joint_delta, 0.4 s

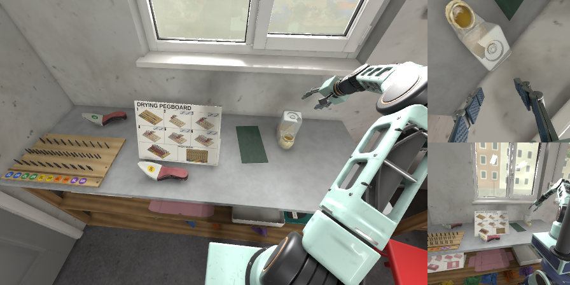R joints 39 56 22 63 13 35 -9, 766 -268 245, 62 12 -78, 37 83 42, 70. Torso joints 407. Base. Head 6 49. Camera -2 142 761, 66 7 -75, 10 -99 0

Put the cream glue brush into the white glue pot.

R403516471474568548720501 E499500
